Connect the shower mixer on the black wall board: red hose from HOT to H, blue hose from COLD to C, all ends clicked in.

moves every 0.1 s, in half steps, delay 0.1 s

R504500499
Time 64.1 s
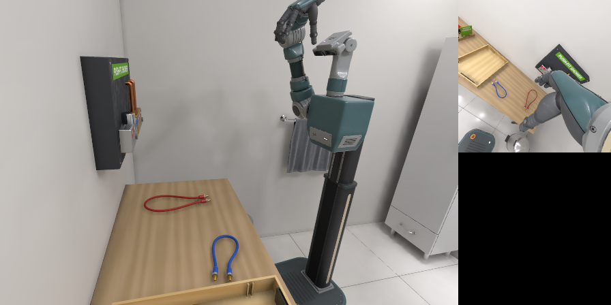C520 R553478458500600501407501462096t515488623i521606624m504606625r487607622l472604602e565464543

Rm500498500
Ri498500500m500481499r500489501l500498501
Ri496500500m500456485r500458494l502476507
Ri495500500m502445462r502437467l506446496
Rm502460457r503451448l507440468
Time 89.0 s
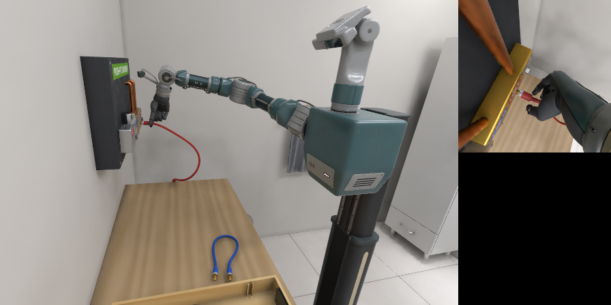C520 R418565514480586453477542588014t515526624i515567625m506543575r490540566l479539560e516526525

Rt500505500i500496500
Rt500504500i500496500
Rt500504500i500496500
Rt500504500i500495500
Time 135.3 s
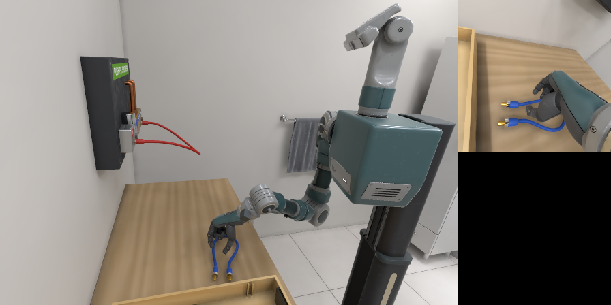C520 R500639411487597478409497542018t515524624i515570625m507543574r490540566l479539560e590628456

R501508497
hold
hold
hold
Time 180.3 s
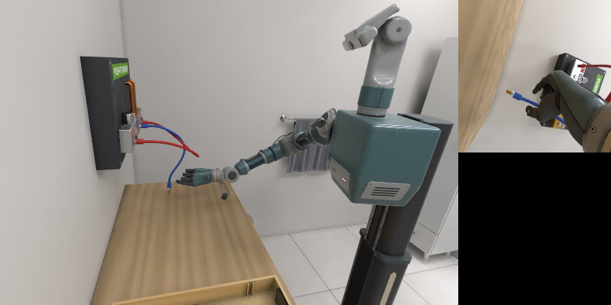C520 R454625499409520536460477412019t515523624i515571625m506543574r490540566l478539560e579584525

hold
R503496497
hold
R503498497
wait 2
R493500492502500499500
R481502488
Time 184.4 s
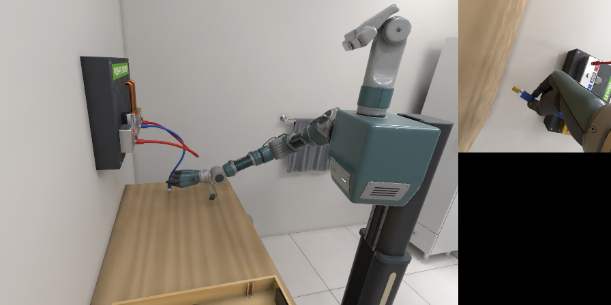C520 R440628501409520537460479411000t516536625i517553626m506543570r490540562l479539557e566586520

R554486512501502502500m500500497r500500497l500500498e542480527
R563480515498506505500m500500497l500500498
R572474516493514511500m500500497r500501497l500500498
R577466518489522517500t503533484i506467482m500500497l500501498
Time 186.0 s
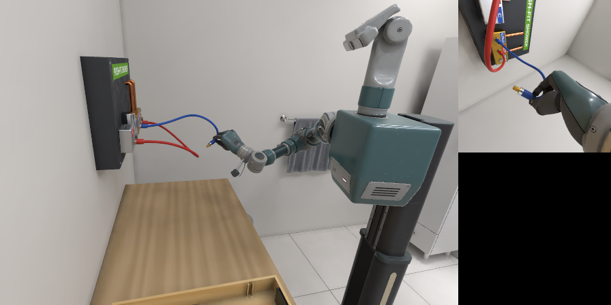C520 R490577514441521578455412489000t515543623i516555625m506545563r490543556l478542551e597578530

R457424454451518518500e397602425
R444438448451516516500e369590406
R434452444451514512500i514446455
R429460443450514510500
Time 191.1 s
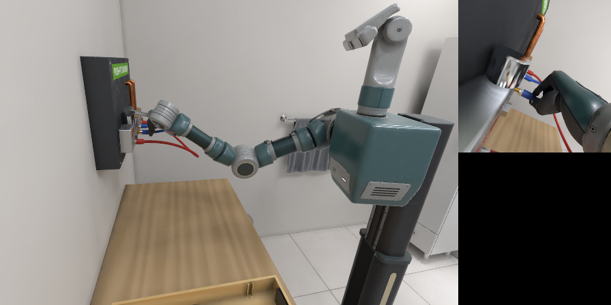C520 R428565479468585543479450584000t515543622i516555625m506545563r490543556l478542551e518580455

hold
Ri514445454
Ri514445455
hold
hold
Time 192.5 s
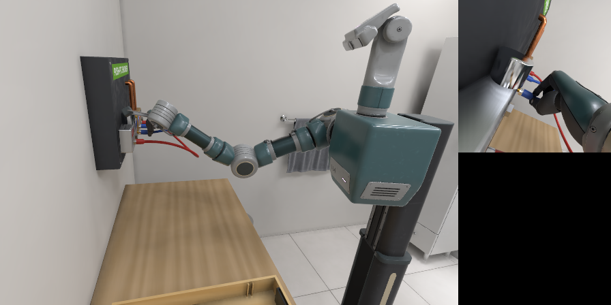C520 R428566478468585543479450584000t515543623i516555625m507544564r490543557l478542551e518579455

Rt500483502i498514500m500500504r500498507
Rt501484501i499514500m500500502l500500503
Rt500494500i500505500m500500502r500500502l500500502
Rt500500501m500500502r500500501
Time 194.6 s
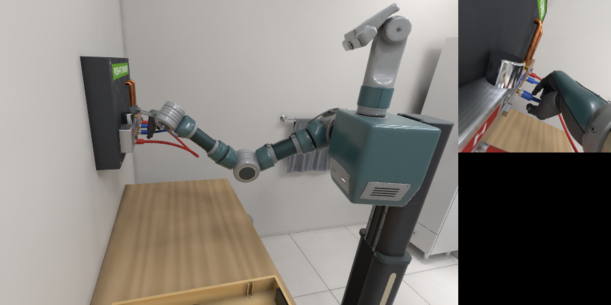C520 R428565478458582538478450584010t515530624i515566625m507543575r490540566l479539559e521585457

Rt500504500i500497500
Rt500504500i500497500
Rt500504500i500497500
Rt499504500i500497500
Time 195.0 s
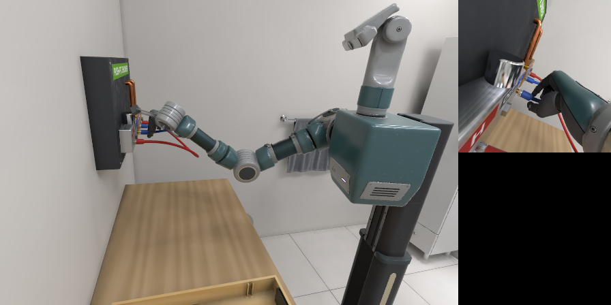C520 R428565478458582538478450584004t515534624i515562625m507543575r490540566l479539559e521585457

Rt499504500i500497500
Rt500505500i500496501
Rt500505500
Rt500501500i501494500
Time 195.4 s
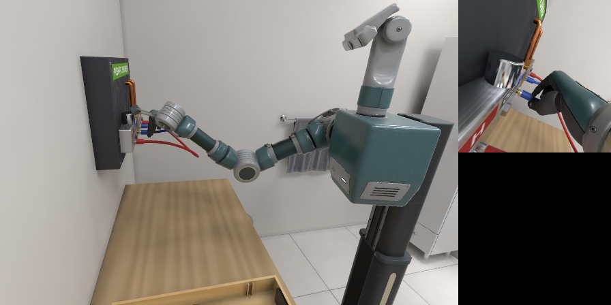C520 R428565478458582538478450584000t515537625i515560626m507544575r490540566l479539559e521585457

Rt500505499i501495499
Rt502523491i504477491m500500498r500500498l500500499
Rt504535484i506468484m500500497r500500497l500500497
Rm500500497
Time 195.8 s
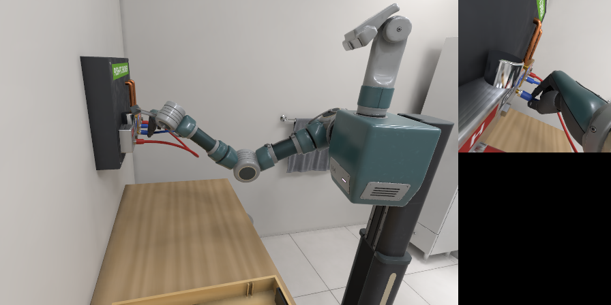C520 R428565478458582538478450584000t515538625i516558626m507544574r490540566l479539559e521585457

R501494497500500496500t504538480i507464480m500500497r500500497l501501497
R500492496503500490500t506543476i509460475m500500497r500500497
R494494489t506545473i509457472m500500497l501501498
R490502485t507549468i511454467m500500497r500500497l500500498
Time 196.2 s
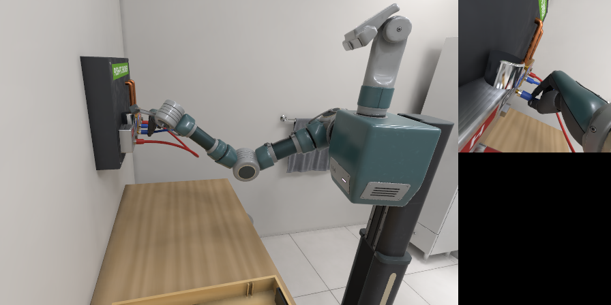C520 R428564478461583539477450583000t515539625i516557626m507544570r490540562l479540556e520583457

R486504480500500500500t509552462i513450461m500500497l500500498
R481504477t510554457i514446455m500500497r500501497l500500498
R478504476m500500497l500501498
R476506477t511549460m500500497r500501498
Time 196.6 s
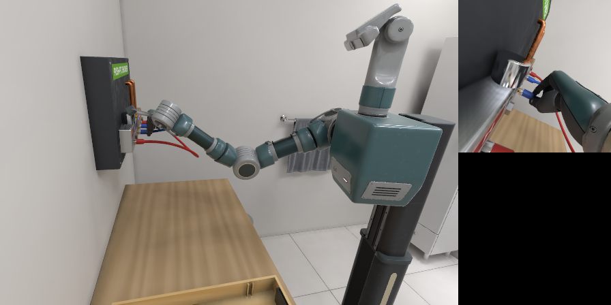C520 R427565477463584540477450584000t514546623i515562626m507544566r490540559l479541553e519581455

R476504477t512545462m500501498r500501498l500501499
R474504478t512543463m500501498
Rt512542464r499501499
R475502479i516437455r499501499
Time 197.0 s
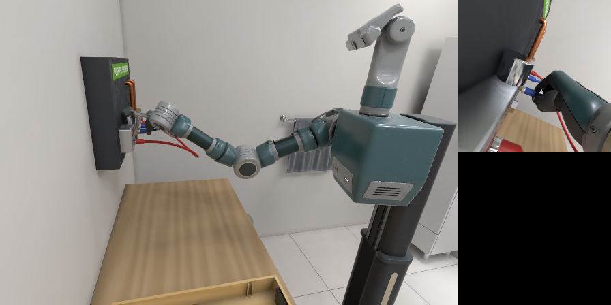C520 R426566476463584540479450584000t512553620i514568626m507545564r490542556l478542551e518580453

Rt513540466
R476500481t513539466
Rr500501500
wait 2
R475504479
R476508477
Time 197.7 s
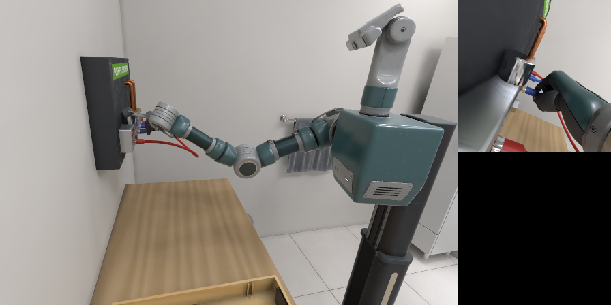C520 R426566475463584540479450584000t511554619i514570626m507546563r490543556l478542551e518579452

R476510477
R476510477
R481504477t513537468
hold
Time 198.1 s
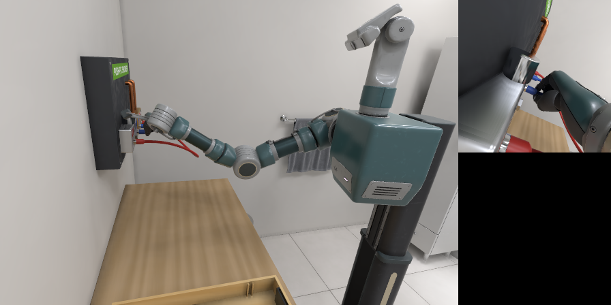C520 R425567474463584540480450584000t511556618i514571626m507546563r490543556l478542551e518580452

R479504478t513536468
R476504477
hold
hold
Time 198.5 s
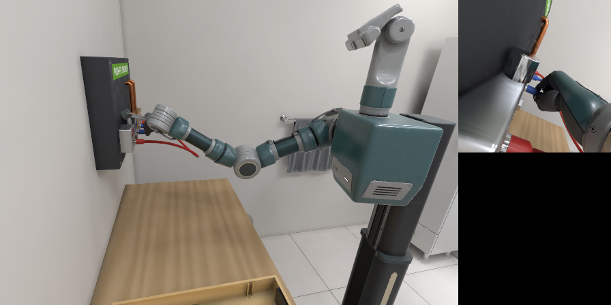C520 R425567474463584541480450584000t511557618i514571626m507546563r490543556l478542551e518580452

hold
R480502482
R483500489
R487498494
R493496498
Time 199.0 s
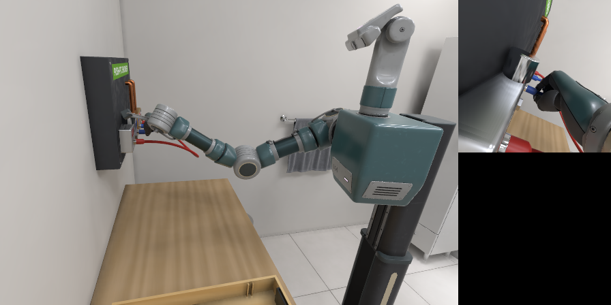C520 R425567475463584540479450584000t511557618i514571625m507546563r490543556l478542551e518580452

R496496500i516435456
R498496501
R503496501
R506494500
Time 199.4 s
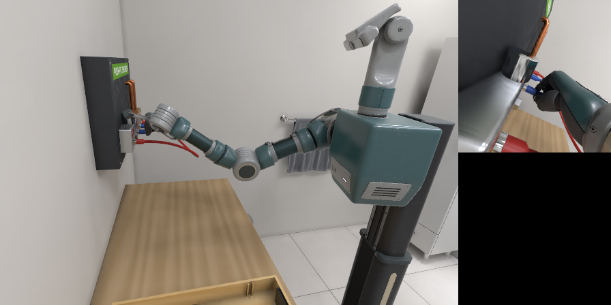C520 R426567475462584540477450584000t511557618i514570625m507546563r490543556l478542551e519582453

R511494500
R511494500
R511494500
hold
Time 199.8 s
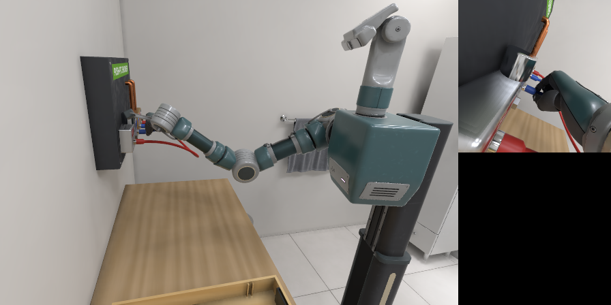C520 R426567475462584539476450583000t512557618i515569625m507546563r490543556l478542551e520583454

hold
hold
R511496500t510531474i513441463m500499500
Rt505506495i506462486m500498504r500500503l501498502
R511496502t502472505i500496499m500498508r500498505l501498506
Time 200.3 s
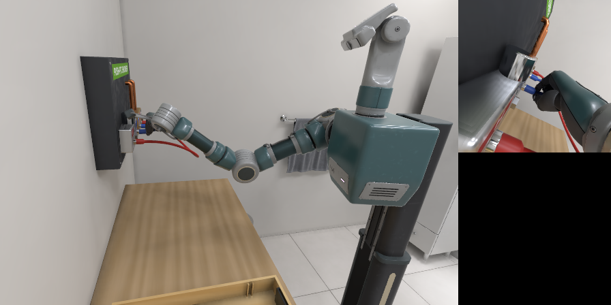C520 R426567475462584539476450583000t513557618i515568625m507546563r490543556l478542551e520584454

Rt501461506i499511500m499498509r500497508l501498507
R512498498t501461504i499517500r500498506l500499505
R511494494t500480501i499515500m500499503r500499505
R511490494t500495500i500504500m500500502r500500502l500500501
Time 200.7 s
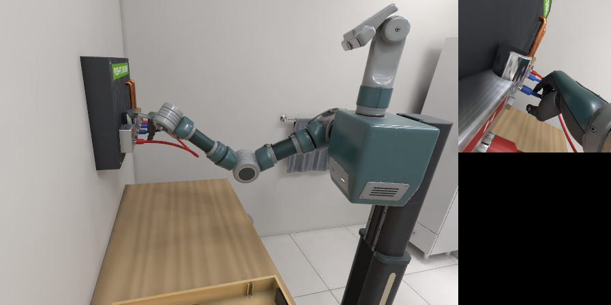C520 R429566476462584539476450583029t515516625i515577625m506543573r490540564l479539559e521584455

R514480492i500499500
R526464495
R536450499t500501500
R541438512
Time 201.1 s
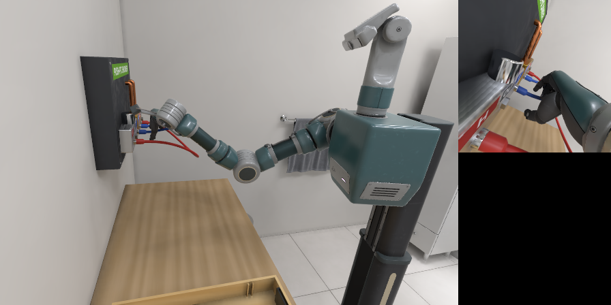C520 R431562475462584539476450583031t515515625i515578625m506543574r490540566l478539559e521584454

R542430527
R542424548e487472535
R537422563e487466545
R532426573
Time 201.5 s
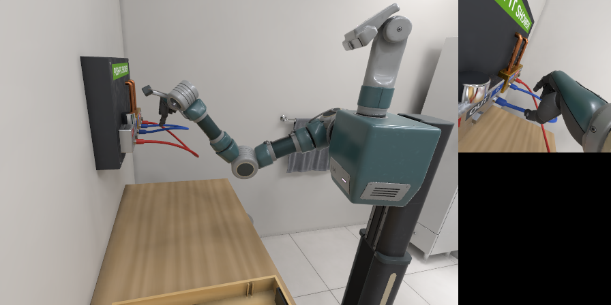C520 R440548481462584539476450583030t515516624i515578625m506543574r490540566l478539559e519580459

R527432573
R525438566
R521448556
R518456542
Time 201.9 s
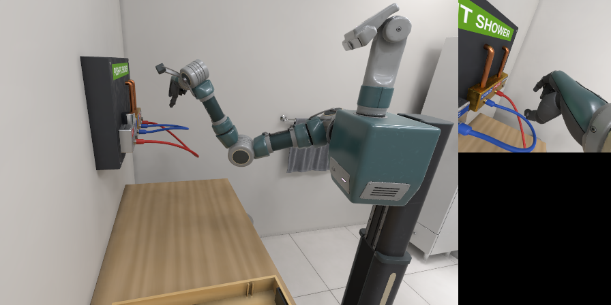C520 R446533498462584539476450583030t515516624i515578625m506543574r490540566l478539559e517573468

R518464530
R512480515
hold
hold
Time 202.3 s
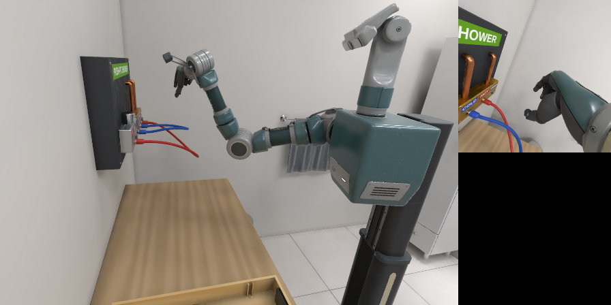C520 R449526505462584539476450583030t515516624i515578625m506543574r490540566l478539559e516568472

hold
hold
hold
hold
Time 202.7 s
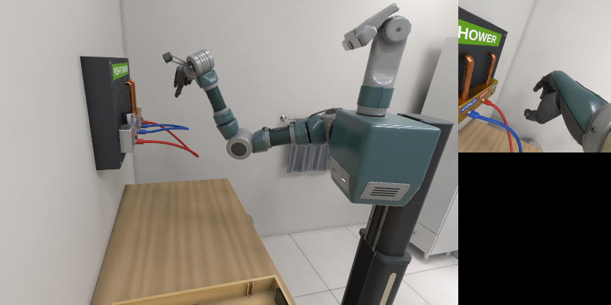C520 R448526505462584539476450583030t515516624i515578625m506543574r490540566l478539559e516568472

hold
hold
hold
hold
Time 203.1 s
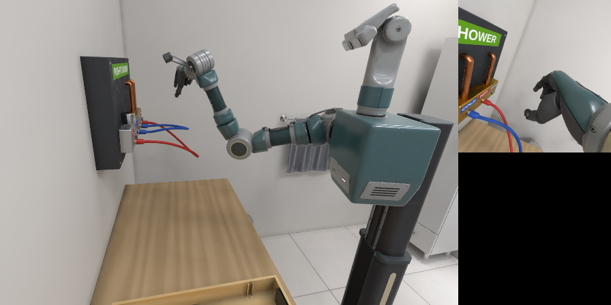C520 R448526505462584539476450583030t515516624i515578625m506543574r490540566l478539559e516568472

done
